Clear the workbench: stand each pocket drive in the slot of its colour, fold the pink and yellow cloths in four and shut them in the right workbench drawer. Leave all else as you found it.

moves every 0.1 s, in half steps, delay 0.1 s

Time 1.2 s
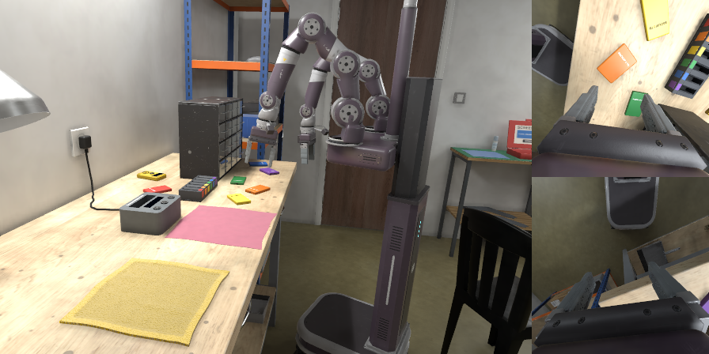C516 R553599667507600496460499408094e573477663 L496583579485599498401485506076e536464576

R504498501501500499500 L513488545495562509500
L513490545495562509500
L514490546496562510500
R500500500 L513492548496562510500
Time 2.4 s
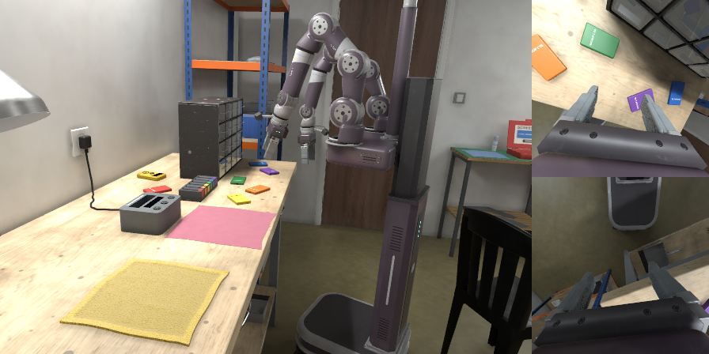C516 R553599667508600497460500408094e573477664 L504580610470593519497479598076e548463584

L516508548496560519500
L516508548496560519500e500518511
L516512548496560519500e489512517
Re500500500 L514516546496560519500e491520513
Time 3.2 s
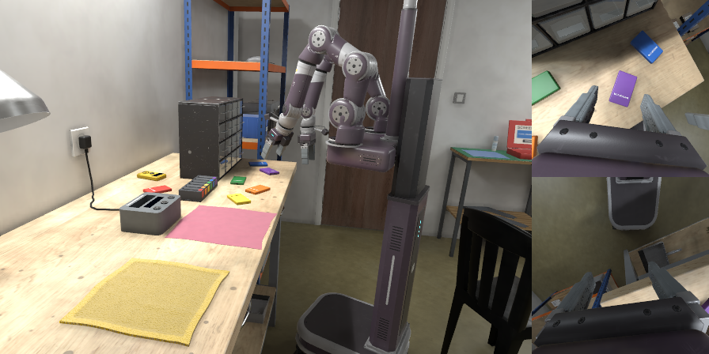C516 R553599667508600497460500408094e572477664 L509586628471586541577496564076e549472588

L505516507500520508500
L501506501
hold
hold
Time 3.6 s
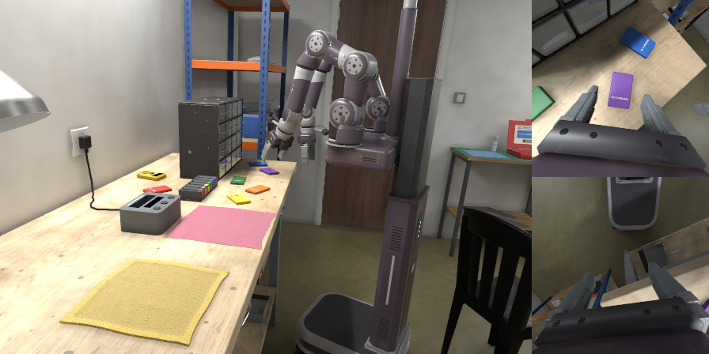C516 R553599667508600497460500408094e572477664 L510589630472585545584500553076e547476589

hold
hold
R504498498 L503498500
R504496498 L504496498
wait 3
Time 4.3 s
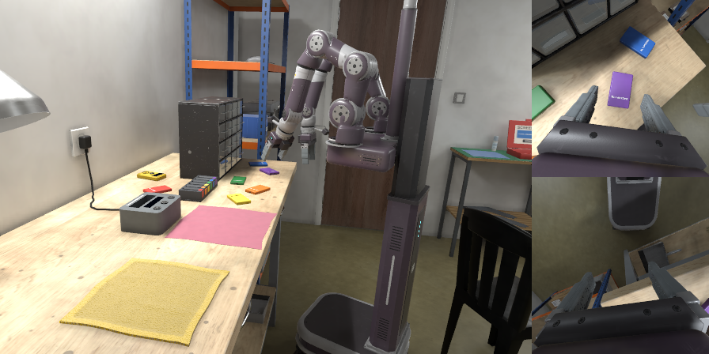C516 R553599667508600497460500408094e573477664 L510589630472585545584500554076e548476589

L503528503
L506556505499498501500
L504564504
L504556501
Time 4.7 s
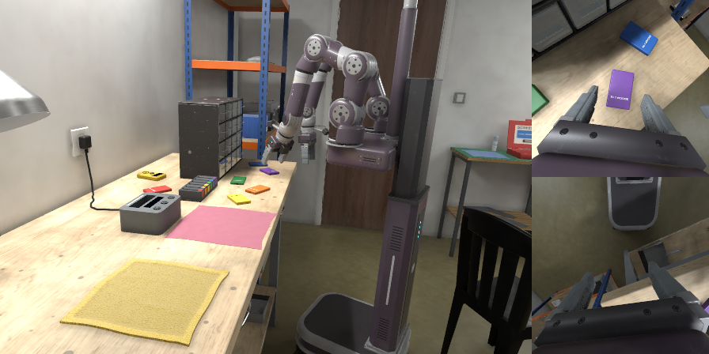C516 R553599667508600497460500408094e573477664 L510595631471585544584500554076e546481591

L504540498
L503524497
L503510497
hold
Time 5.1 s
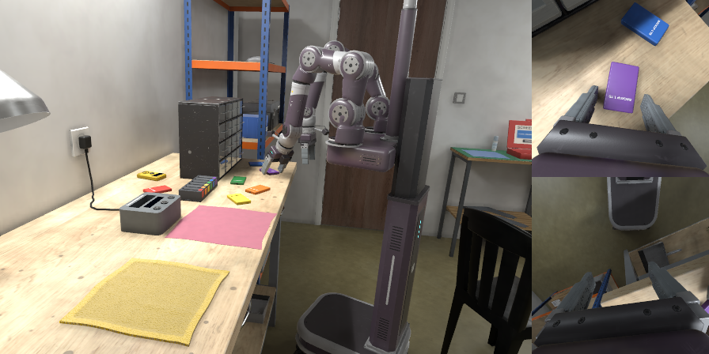C516 R553599667508600497460500408094e572477664 L510604631471585544584500554076e543488593

hold
hold
L500504500499500501460
L500504500499500501460
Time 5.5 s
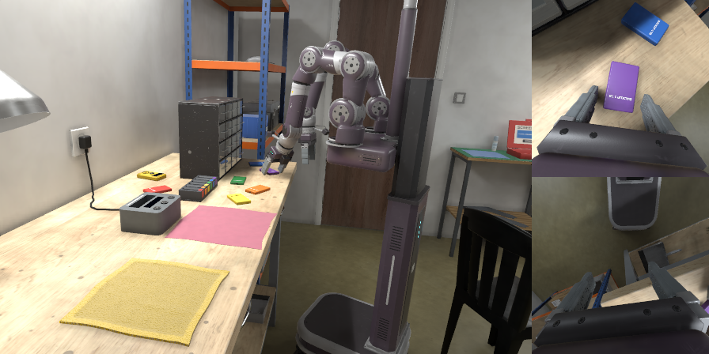C516 R553599667508600497460500408094e572477664 L510604631471585545584500555076e543488593

L497504500499500501460
L496504499499500501490
L497494497500500500490
L497474497500498497490
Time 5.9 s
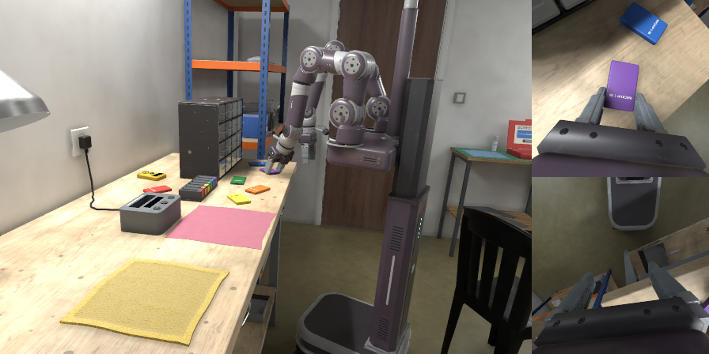C516 R554599667508600497460500408094e572477664 L511604631471585545584500554051e543489593

L501456490502490489500
L509450473506478479500
L510456452510470468500
L505466436510466463500
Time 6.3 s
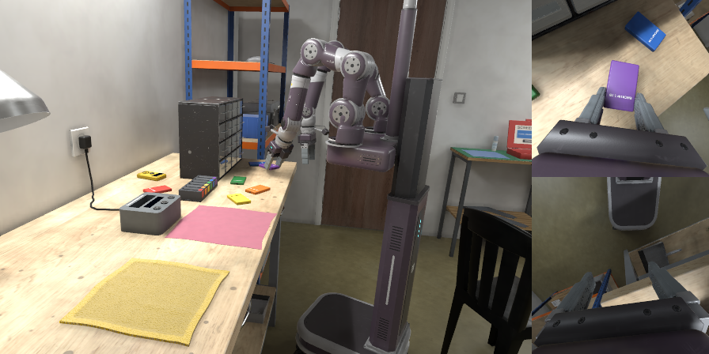C516 R553599667508600497460500408094e572477664 L511597628475586545579491561051e543481590

L499476428510464460500
L494482424511462459500
L490484423511462459500
L484484423511462459500
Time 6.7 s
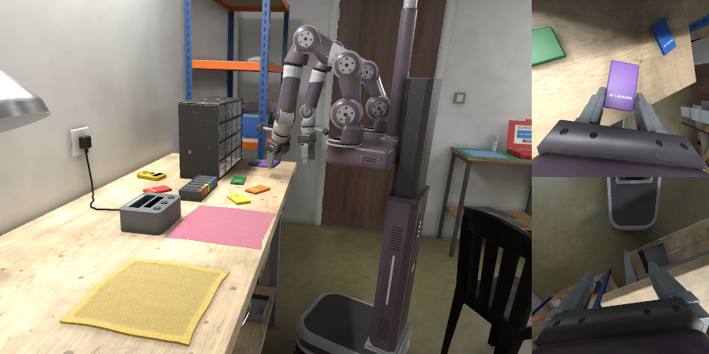C516 R553599667508600497460500408094e572477664 L511591614488587547554466577051e533472582

L476484426511462461500
L469482428511462461500
L463480431511462459500
L454478432513460457500
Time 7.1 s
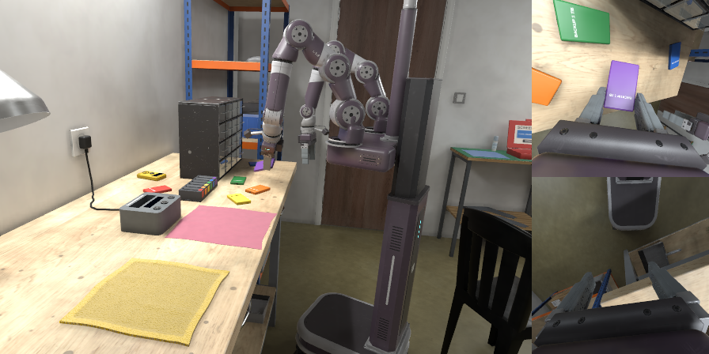C516 R553599667508600497460500408094e573477664 L505587598499585553519448583051e524471568

L444474434513460457500
L435472437511458456500
L427468443512458454500
L420466451512458454500
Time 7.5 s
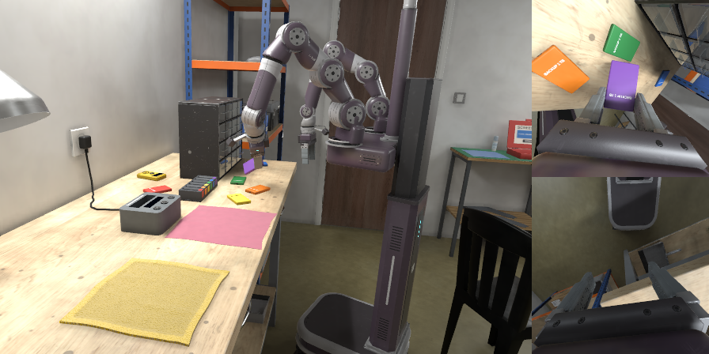C516 R553599667508600497460500408094e573477664 L493582584509578562476441577051e519475557

L415466456514456456500
L408466464514456456500
L403468472514458456500
L400472484514458458500
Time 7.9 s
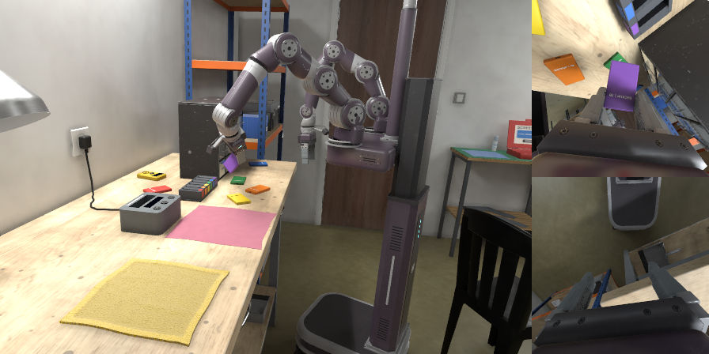C516 R553599667508600497460500408094e573477664 L474575575513568572435450558051e511485549

L406484495513458460500
L414498505514458461500
L434512515513464466500
L461524518509474476500
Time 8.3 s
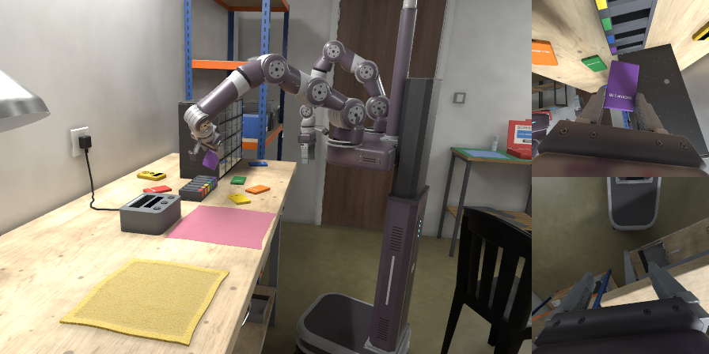C516 R553599667508600497460500408094e573477664 L454572572510557581409471531051e502501545

L485524516505482486500
L497512509
L502500504501498499500
hold
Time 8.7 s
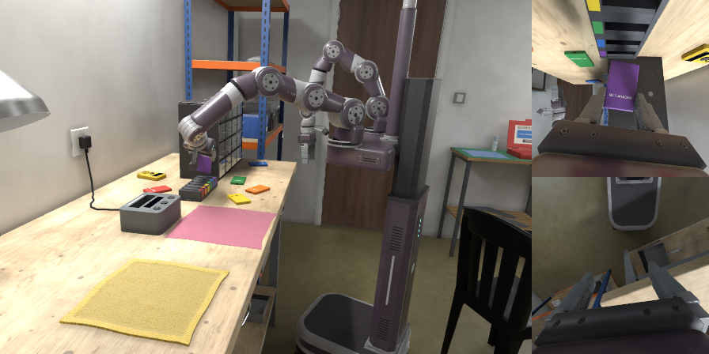C516 R553599667508600497460500408094e573477664 L448576575505553585403483517051e500508545

L503498500
L504502501
L509508505500498500500
L510512507
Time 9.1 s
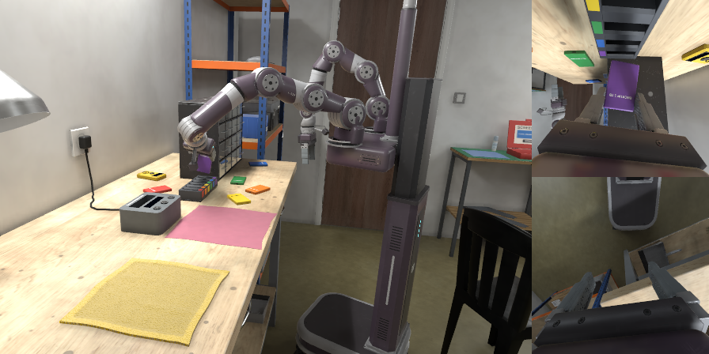C516 R553599667508600497460500408094e573477664 L448577575506552585403483517051e499508545

L506514503
L503516500
L503514500
L506510500
